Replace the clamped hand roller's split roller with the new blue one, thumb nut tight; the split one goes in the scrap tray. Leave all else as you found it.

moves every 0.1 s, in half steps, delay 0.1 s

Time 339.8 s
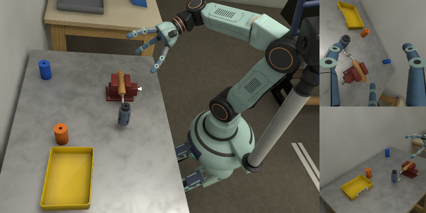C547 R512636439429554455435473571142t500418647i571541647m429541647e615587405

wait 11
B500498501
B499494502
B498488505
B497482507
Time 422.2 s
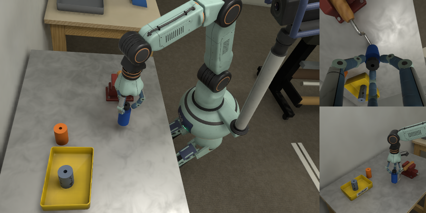C547 R506671404500600500573500432038t500473647i523514646m477513647e572589456

R500500502500394502500
R500500500500392500500
R498500500502390500500
R498500500500398502500
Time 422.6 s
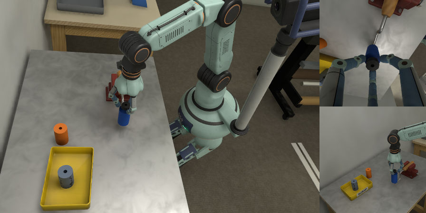C547 R505671405501600500600499508038t500473647i523514646m477513647e572589456

R500500500500440502500
R502498500500480500500
hold
R500500500500500500500
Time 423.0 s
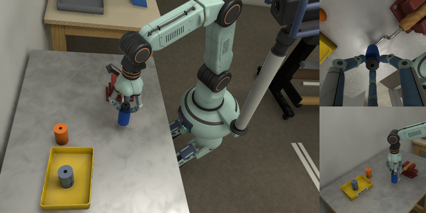C547 R505670405500600500590500544038t500473647i523514646m477513647e572589456

Rt500505500i497498501m505498500
R500500500500502500500
R500500500500504500500t500505500i496498500m505497500
R500500500500504500500t500503500i495497500m504497500
Rt500500499i495497500m500499500
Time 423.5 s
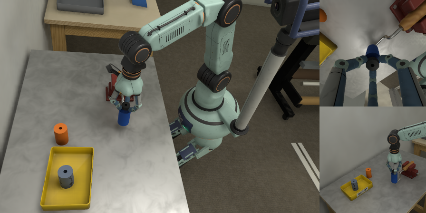C547 R505670405500600500590500543030t500477647i520512647m481512647e572589456

R500500502500504500500i495497500
R500502500500514500500t500506498i495497497m506496497
R500502500500550500500t500510497i492496495m511494495
R498500500500588500500i490495494m512493495
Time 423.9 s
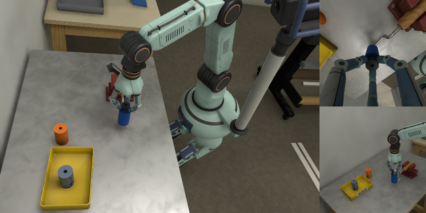C547 R505670405500600500593500538027t500478646i518510647m481511647e572589457

R500500500500606500500t500509497i489495495
R500500500500608500500i487494494m512491494
R500500500500608498500t500510496i486494493m513490493
R500500500500610498500i485493493m514489493
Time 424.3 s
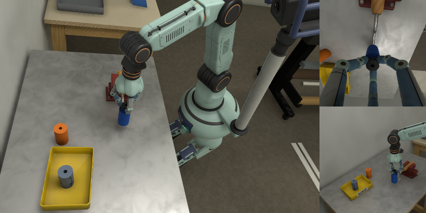C547 R505670405500600500594500465025t500480646i518510646m482512647e572589457

R498500500500608500500i485494493
R498500500500608500500
R498500500500608500500
R498500500500610500500
